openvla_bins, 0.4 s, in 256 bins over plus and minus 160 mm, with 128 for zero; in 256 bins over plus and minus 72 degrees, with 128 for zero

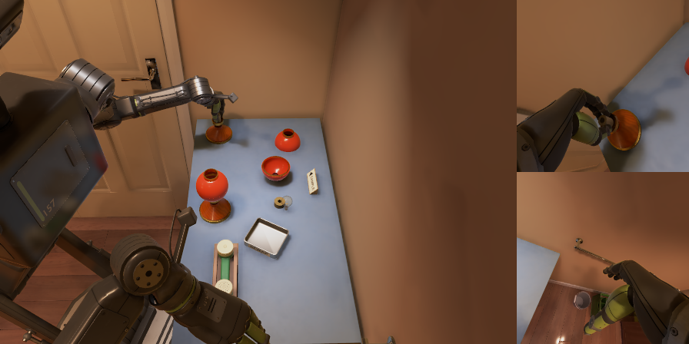R -50 259 658, -1 66 75, 96 22 -18, 96, tips 15 -12 123, 21 106 124, 4 106 125, -13 107 122, -28 104 102. L -148 -200 1453, -2 65 76, -21 74 -64, 12, tips 16 -33 124, 24 -61 125, 6 -61 124, -10 -43 56, -22 -41 51. Base. Camera 1054, 1 -66 -75

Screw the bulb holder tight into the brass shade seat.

128 128 128 128 128 128 255 128 128 128 128 128 128 128 128 128 128 128 128 128 128 128 126 129 129 127 175 182 0 128 128 128 128 128 128 128 128 128 128 128 128 128 128 128 128 128 128
